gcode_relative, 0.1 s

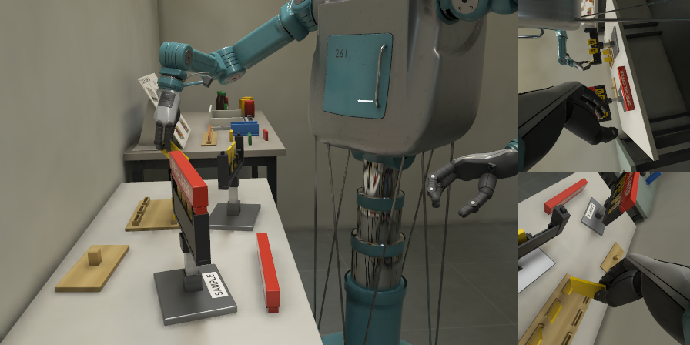R 473 -304 981, -9 -37 -92, 68 66 -33, 1, tips 15 40 124, 20 56 125, 4 56 125. L 236 342 944, 82 4 -58, -17 97 -17, 33, tips 15 -23 124, 21 -71 125, 4 -71 125. Base. Camera 968 765 1216, -57 -78 -26, -80 59 -1

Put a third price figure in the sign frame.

T1 G91 G1 X-6.8 Y11.7 Z10.1 A4.6 B-2.8 C6.1 S0.0
T2 G91 G1 X0.0 Y0.0 Z0.0 A0.0 B0.0 C0.0 S33.7
